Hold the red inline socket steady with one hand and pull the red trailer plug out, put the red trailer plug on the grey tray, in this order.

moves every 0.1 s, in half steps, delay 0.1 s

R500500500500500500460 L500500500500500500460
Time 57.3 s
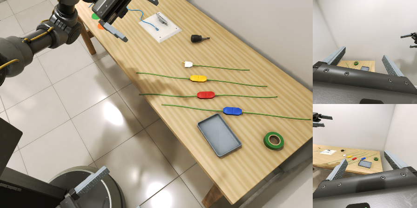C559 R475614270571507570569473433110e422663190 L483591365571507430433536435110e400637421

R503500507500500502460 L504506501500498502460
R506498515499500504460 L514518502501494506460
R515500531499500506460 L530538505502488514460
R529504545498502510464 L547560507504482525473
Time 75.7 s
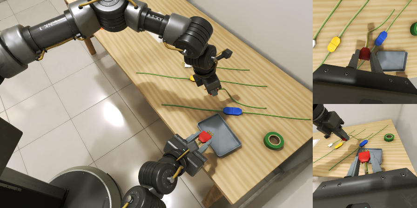C559 R524664315562547563572500430031e437644226 L539678370531595506522499402031e461593383

L504586537503534496500
L503578523501526496500
L500562512501518496500
L499538504500510498500
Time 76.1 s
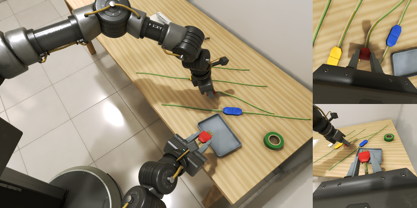C559 R524664315562547563572500430031e437644226 L539693376534594501503500400031e460602385

L500518500
L500506498
hold
hold
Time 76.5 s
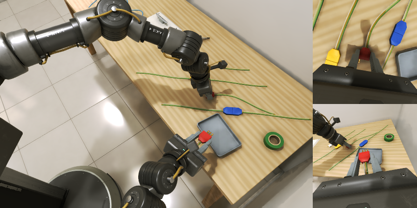C559 R524664315562547563572500430031e437644226 L539695376534594501501500400031e460604385

hold
L498500500500500500520
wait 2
L500500500
hold
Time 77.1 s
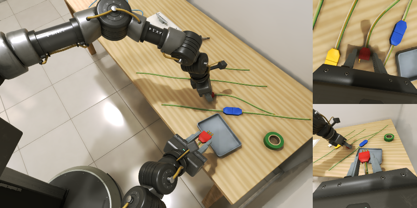C559 R524664315562547563572500430031e437644226 L539696376534594501501500400051e460604385

hold
L500498500
L498488498500496500500
L499472492500492502500
L497448477497482504500
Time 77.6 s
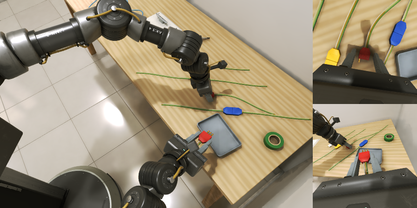C559 R524664315562547563572500430031e437644226 L539694375534594501504500400051e460603385

L494428461497474506500
Re500500500 L491416440497468506500e514446472
L490418424499464508500
L487426413499464508500
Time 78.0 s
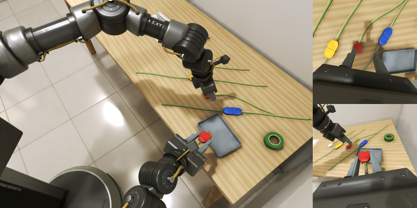C559 R524664315562547563572500430031e437644226 L538679365530595506523498403051e463594381

L486434407497464508500
L485442403497464508500
L484444396497462508500e528456411
L484450394496462510500e524444398
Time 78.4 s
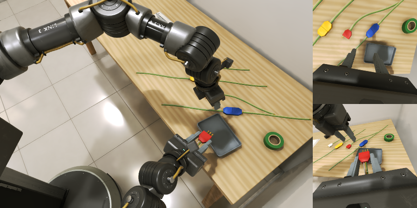C559 R524664315562547563572500430031e437644226 L535668347523597510546498411051e467587368

L482450392497462508500e518440394
L479458398499464508500e512456399
L478464406499468508500e506466406
L483474429497476506500e503476430
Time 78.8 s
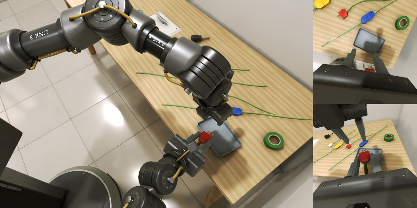C559 R524664315562547563572500430031e437644226 L532659327516598513566499425051e470577349

L487484453497484504500e501484454
L493492477500492502500e500494474
Le500498488
hold
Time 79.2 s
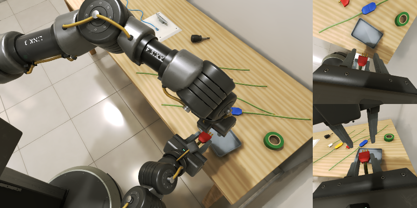C559 R524664315562547563572500430031e437644226 L530657321513598514572500430051e470575342

L500500500500500500500
hold
L498502500
L496506497
L493514495
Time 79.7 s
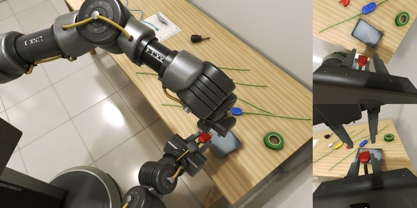C559 R524664315562547563572500430031e437643226 L530657321513598514572500430051e470575342

L489522490
L488526488
L490524488
L491518491
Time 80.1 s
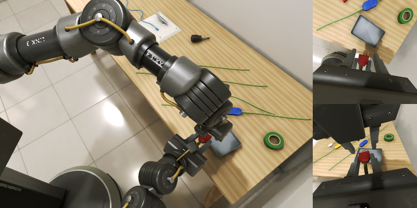C559 R524664315562547563572500430031e437643226 L528662319513598514572500430051e471578343

L495512495
L496506497
hold
hold
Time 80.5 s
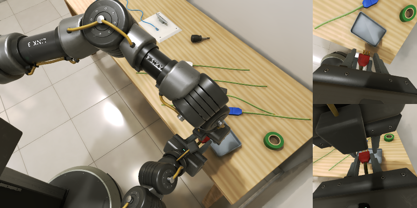C559 R524664315562547563572500430031e437643226 L527664318513598514572500430051e471578343

hold
L500500500500500500460
L500500500500500500460
L500500500500500500460
L500498500500500500460
hold
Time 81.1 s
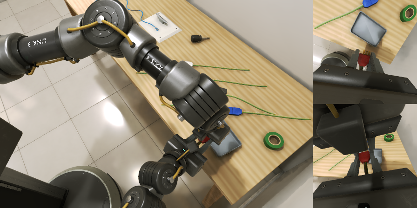C559 R524664315562547563572500430031e437643226 L527664318513598514572500430031e471579343

hold
hold
hold
hold
